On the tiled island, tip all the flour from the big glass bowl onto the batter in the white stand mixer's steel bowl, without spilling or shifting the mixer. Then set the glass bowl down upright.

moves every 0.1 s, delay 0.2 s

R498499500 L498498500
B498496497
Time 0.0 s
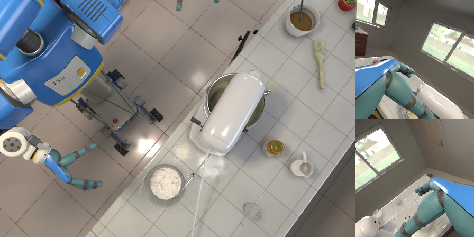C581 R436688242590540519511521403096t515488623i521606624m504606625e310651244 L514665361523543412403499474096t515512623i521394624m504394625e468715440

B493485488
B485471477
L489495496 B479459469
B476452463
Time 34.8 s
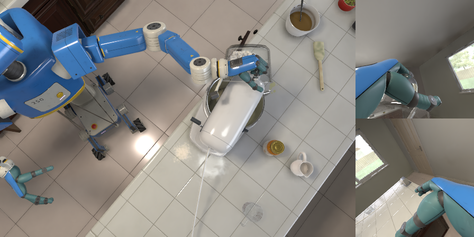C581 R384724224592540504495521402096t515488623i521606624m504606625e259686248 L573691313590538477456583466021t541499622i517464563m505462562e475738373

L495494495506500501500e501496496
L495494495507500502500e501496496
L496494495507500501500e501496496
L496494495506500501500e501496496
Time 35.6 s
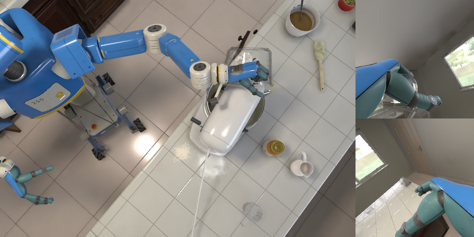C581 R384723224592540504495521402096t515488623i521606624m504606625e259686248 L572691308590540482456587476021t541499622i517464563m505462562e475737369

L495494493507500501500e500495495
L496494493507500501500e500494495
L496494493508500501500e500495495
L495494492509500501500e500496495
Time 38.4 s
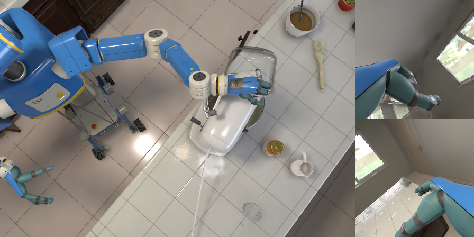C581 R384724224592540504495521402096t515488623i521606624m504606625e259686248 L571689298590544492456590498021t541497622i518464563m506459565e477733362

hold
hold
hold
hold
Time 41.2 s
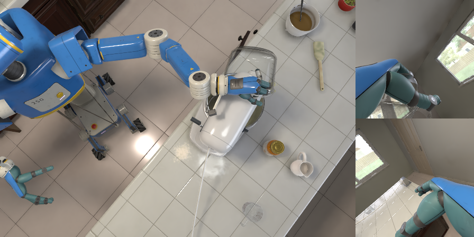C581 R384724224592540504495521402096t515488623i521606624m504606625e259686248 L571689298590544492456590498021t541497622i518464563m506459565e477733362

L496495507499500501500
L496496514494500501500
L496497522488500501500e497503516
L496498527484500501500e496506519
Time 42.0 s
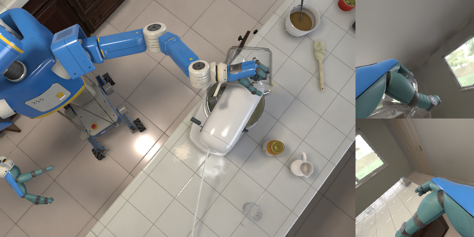C581 R384723224592540504495521402096t515488623i521606624m504606625e259687248 L572690311589540480456585471021t541497622i518464563m506459565e475736370

L496497537483500501500e493510519
L495495540483500501500e493510518
L493493545482502501500e491512521
L491489549483504501500e488516523
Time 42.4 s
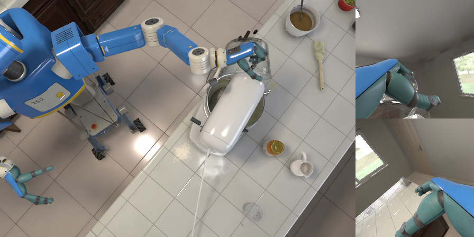C581 R384724224592540504495521402096t515488623i521606624m504606625e259686247 L572691326589533469455573449021t540498622i518464563m506459565e472741379

L487486553484507502500m499502497e488515522
L484482554484509503500m499502496e486515522
L481479549485510503500m499503495e488509519
L479479541485510503500m500502495e491506514
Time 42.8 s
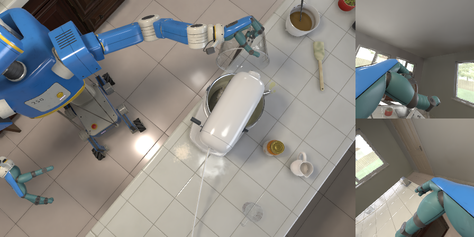C581 R385723224592540504495521402096t515488623i521606624m504606625e259687247 L569689346585524454449557435021t538498622i517464563m505459565e468748388

L478481529485510504500t488503501e493504510
L479484519485510505500m502501497e496503505
L480486509485510506500e498503501
L480489502484509507500e500503498
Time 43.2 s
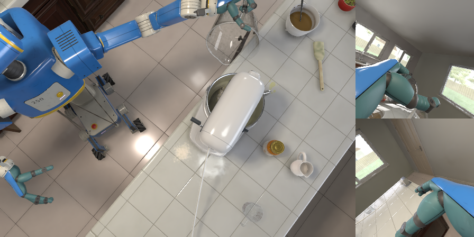C581 R384723225592540504495521402096t515488623i521606624m504606625e259687247 L562682361576514437437538433022t537500622i517464562m505461562e464752394

L481492496484508508500m500499503e501505495
L481495491483507508500m499498505e502507493
L481497485483507509500m499497506e502508492
L481500481484507510500e502508492
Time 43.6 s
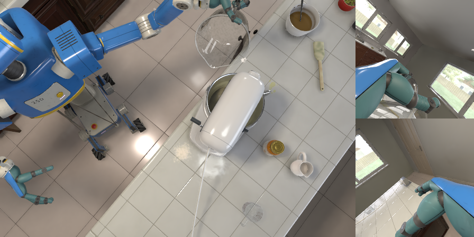C581 R384723224592540504495521402096t515488623i521606624m504606625e259687247 L555680361566504425426516435023t537500622i517464563m506460564e464755393

L482502478484507510500t491503500m500501498e502509490
L482505475484507511500m501504493e502511489
L482507472484506511500e502513487
L482510468484506512500e502515485
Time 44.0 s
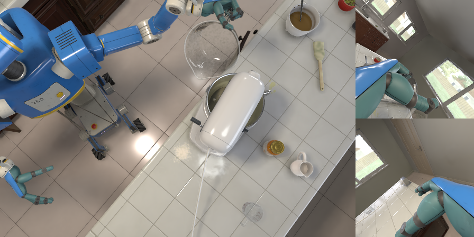C581 R384723224592540504495521402096t515488623i521606624m504606625e259687247 L548681353559492419419492442024t535499623i517463563m505457568e465758389

L481512464484507512500e502516483
L480515461484507512500e501518482
L478518457485506513500t491503500m500500499e501520478
L476518453486506513500t489502500e500521477
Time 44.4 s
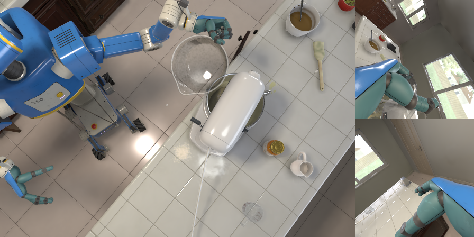C581 R384724224592540504495521402096t515488623i521606624m504606625e260686247 L541687339553481417417468455022t535500622i517464563m505460564e466764383

L475518452487506512500t487502501m501500498e499520477
L474517452488505511500t487503501e498520477
L473516453490505510500t487504500m502502496e497518476
L472516452492505509500t488502500m502503495e497517476
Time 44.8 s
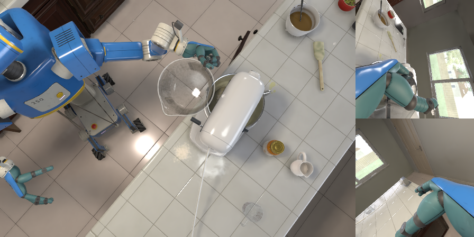C581 R384724224592540504495521402096t515488623i521606624m504606625e260687247 L531697319549473417420449469022t533499623i516464563m505459565e466773373

L472515453494505507500e496517476
L472516454495505507500e495518474
L472517454496505506500e490522462
L473518455497505505500e486525459
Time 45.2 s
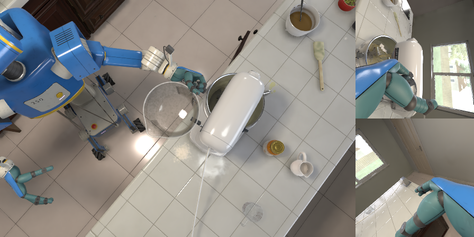C581 R384724224592540504495521402096t515488623i521606624m504606625e260686247 L520705299546469417423440480022t532500622i516465562m506460564e464780363

L473521455496505505500e479528457
L475523456496505505500e477527466
L476527457497506504500e477524476
L480531459498506504500e471526479
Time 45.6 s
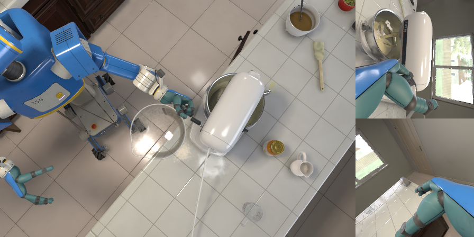C581 R384724224592540504495521402096t515488623i521606624m504606625e260686247 L510715279541467415424436488022t532500622i516465562m506460564e457789348

L484534461498506504500e466527479
L487536462498506503500e468523486
L492538462499506503500e475519494
L497537462500507502500
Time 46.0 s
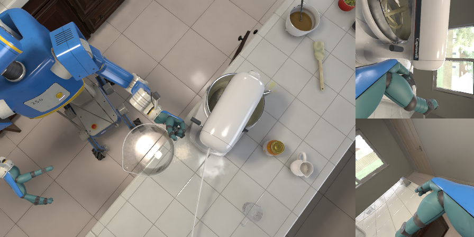C581 R384723224592540504495521402096t515488623i521606624m504606625e260686247 L502730261534465413424435496022t532500622i516465562m506460564e445799339

L502536461500508502500
L507535461499508503500
L512533460499508503500e502497494
L516530460499508503500e510492493
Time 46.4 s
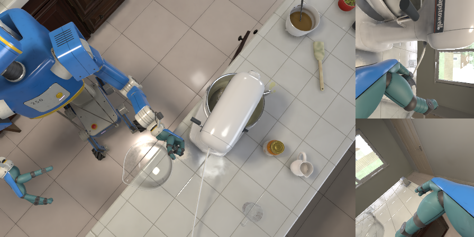C581 R384724224592540504495521402096t515488623i521606624m504606625e260686247 L501747244525465409423436504022t532500622i516465562m506460563e436805338

L519527463499508503500e515488491
L520523467499507503500e517486489
L518520472499506503500
L515518477499505504500
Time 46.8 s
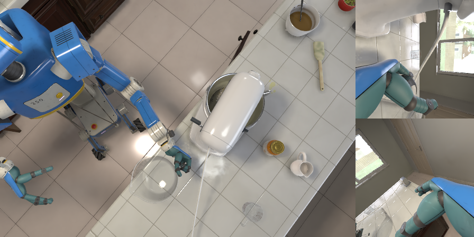C581 R384724224592540504495521402096t515488623i521606624m504606625e260686247 L508762227514464408424436513022t532500622i516465562m506460563e439803335

L511518486500504504500
L506519494500502503500
L502516499501500502500
L499512501502500501500
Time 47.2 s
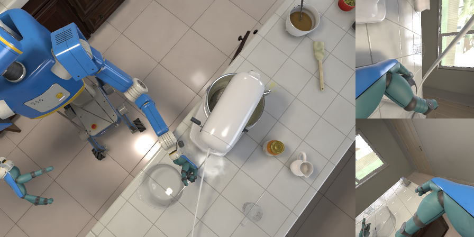C581 R384724224592540504495521402096t515488623i521606624m504606625e260686247 L513772218508464407425436518022t532500622i516465562m506460563e445798332

L498506501503500499500
L498504501504500498500
Lm499499501
Lt484503501m498498503
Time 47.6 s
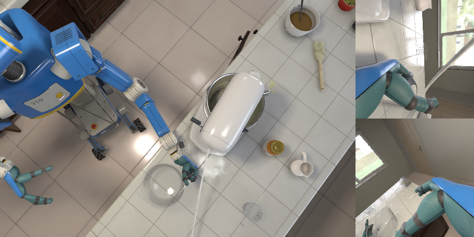C581 R384723224592540504495521402096t515488623i521606624m504606625e260686247 L513778218507466406424438517021t536499622i517465562m506460563e444798333

Lm498498504
hold
L499499501501500498500t503506500i500503504m500501507
Lt516504498i500503505m501499510
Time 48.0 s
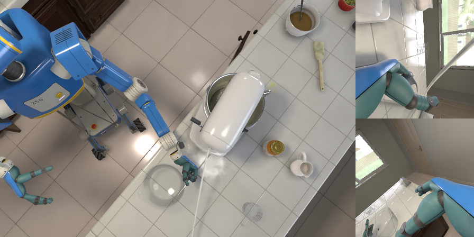C581 R384723224592540504495521402096t515488623i521606624m504606625e260686247 L513778218507468406424437516021t537497622i517464563m504458566e444798333

Lt516498499i501501508m501498510
L499496500t518495497i503499511m500497511
L499497501500500497500t519502493i504498511m500496511
Lt519505490i504497511m500495511
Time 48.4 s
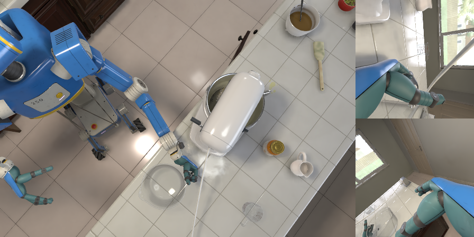C581 R384724224592540504495521402096t515488623i521606624m504606625e260686247 L513779218506468405423438516022t551499621i517466568m505457577e445798333

Lt520504488i503496511m500494511
Lt519500488i502495511m500493510
Lt517497489i500495511m500492510
Lt516496488i499494511m499490510
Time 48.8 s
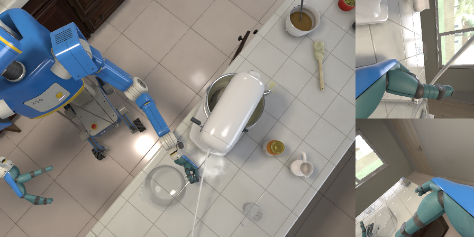C581 R384723224592540504495521402096t515488623i521606624m504606625e260686247 L513779218505467406421440516029t574501610i522464579m505451591e445798333

Lt515494486i499493511m498490509
Lt514494485i500492510m499488508
Lt513494486i501491510m501487508
Lt511494486i502492509m503489507
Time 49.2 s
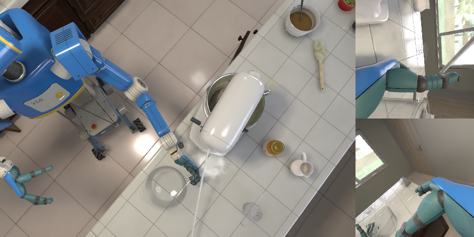C581 R384723224592540504495521402096t515488623i521606624m504606625e260686247 L513779218505468406422440516033t595496595i521457590m504440603e445798333

L498499501502499499500t510494486i501497506m504496505
L499501501504500496500t509496488i500501504m501504504
L499502501506500492500t507499490i499500504m499507503e507496505
L499503501509501488500t505500492i499498505m498505503
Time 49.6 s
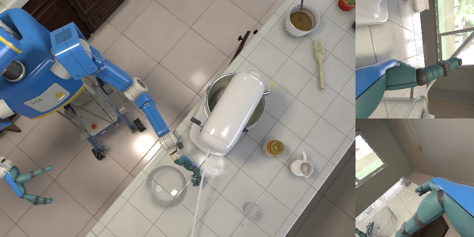C581 R384723224592540504495521402096t515488623i521606624m504606625e260686247 L513779218505469405421441515035t609489577i522449601m507428612e444798333

L498503502511502486500t502501496i499497505m498502504
L498504502512503485500i499496505m499499504
L498504502511505485500t500502500i500496505m499498504
L498503502510506485500t499501501i500496505m500497504
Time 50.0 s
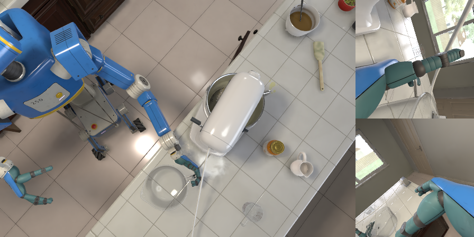C581 R384723224592540504495521402096t515488623i521606624m504606625e260686247 L512781218499482402412454509033t615489568i521448607m505434616e448796336

L499501502510506487500i500497505m500497504
L501496502507506491500i500497504m500496504
L504489503504505494500t500501500i500496504m500496504
L506483506502503497500i500496504
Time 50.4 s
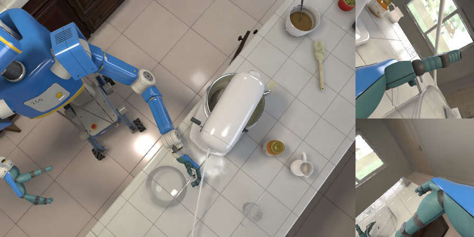C581 R384723224592540504495521402096t515488623i521606624m504606625e260686247 L512783218489498401405471511038t614490569i521443613m504430622e455791341

L505479509501502499500i500496504m500498502
L502478512500502500500i500496504
L499478516500502500500i500496503
L496480520500503500500i500496503
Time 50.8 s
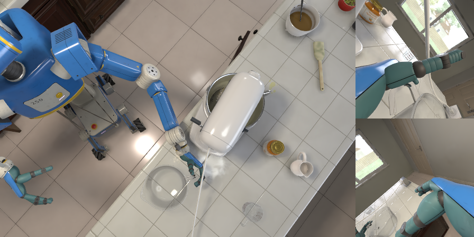C581 R384723224592540504495521402096t515488623i521606624m504606625e260686247 L514777220484501401404475515044t614491569i521438618m504426625e461783345

L491482523500503500500i500495503e508487527
L486484525500503500500i500495503
L483487526500503500500i500495503
L478490527499505500500i500495502
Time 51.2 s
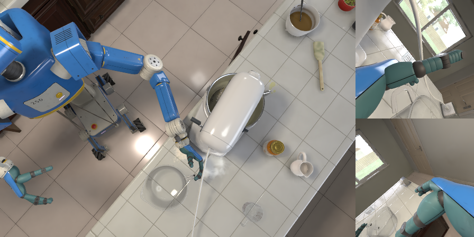C581 R384723224592540504495521402096t515488623i521606624m504606625e260686247 L511769229481501402405475518047t614491569i521432622m504426625e465778354

L476491527499507500500i500496502
L477492526500509500500i500498501
L477489524500509500500
L467483520500506500500e499485528
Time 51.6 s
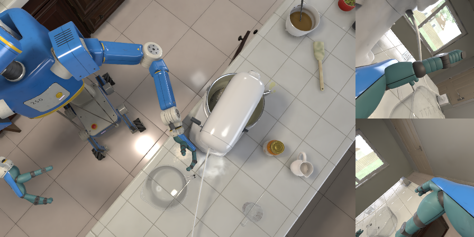C581 R384723224592540504495521402096t515488623i521606624m504606625e260686247 L503766240473501404407474526050t614491569i521426625m504426625e465775368

L459477516
L461478511
L471483507
L485491502
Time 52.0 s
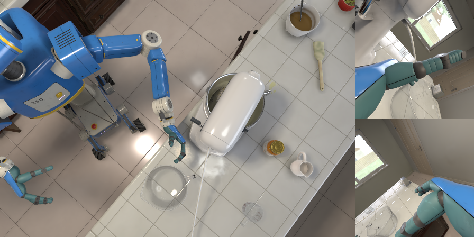C581 R384723224592540504495521402096t515488623i521606624m504606625e260686247 L489759248467501406409474532050t614491569i521426625m504426625e465770380

hold
L500499500
hold
hold
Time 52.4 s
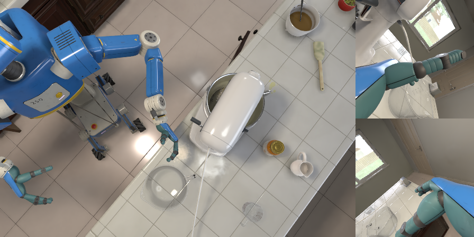C581 R384723224592540504495521402096t515488623i521606624m504606625e260686247 L483756249467501406409474532050t614491569i521426625m504426625e463773381

hold
L500499501
L501500501
hold
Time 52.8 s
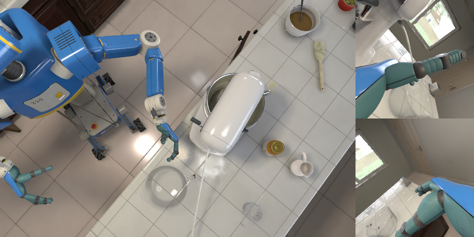C581 R384723224592540504495521402096t515488623i521606624m504606625e260686247 L483756249467501406409474532050t614491569i521426625m504426625e463772381

hold
L499499500
hold
hold
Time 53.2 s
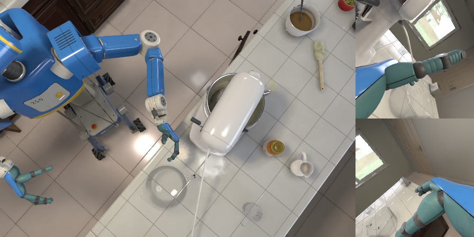C581 R384723224592540504495521402096t515488623i521606624m504606625e260686247 L484756249467501406409474532050t614491569i521426625m504426625e463772381

hold
hold
hold
hold
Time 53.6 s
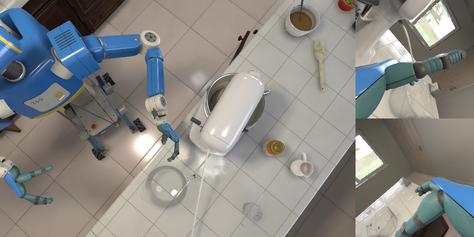C581 R384723224592540504495521402096t515488623i521606624m504606625e260686247 L484757249467501406409474532050t614491569i521426625m504426625e463772381

hold
hold
L499498501
hold
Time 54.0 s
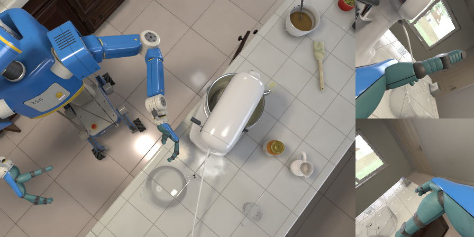C581 R384723224592540504495521402096t515488623i521606624m504606625e260686247 L484756249467501406409474532050t614491569i521426625m504426625e463772381

hold
hold
hold
hold
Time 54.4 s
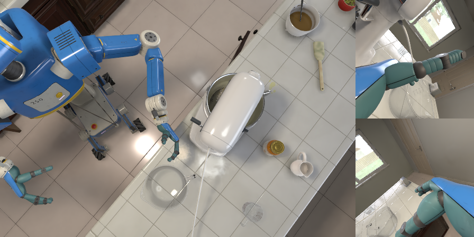C581 R384723224592540504495521402096t515488623i521606624m504606625e260686247 L484756249467501406409474532050t614491569i521426625m504426625e463772381

done
